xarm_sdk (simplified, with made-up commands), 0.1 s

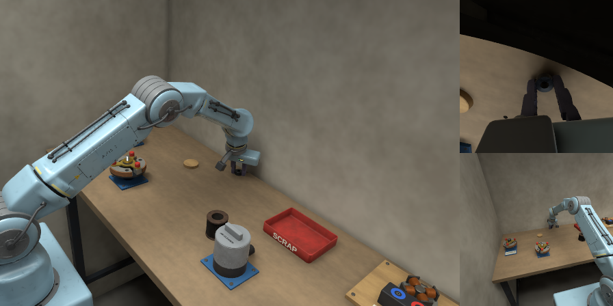R 744 44 19, 19 11 -98, 50 -86 0, 24. Camera -22 -714 633, 62 64 -46, 75 -66 9
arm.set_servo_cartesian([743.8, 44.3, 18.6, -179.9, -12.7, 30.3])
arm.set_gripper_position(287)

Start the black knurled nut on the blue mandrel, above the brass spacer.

arm.set_servo_cartesian([743.1, 44.5, 37.3, -180.0, -12.4, 30.8])
arm.set_gripper_position(0)
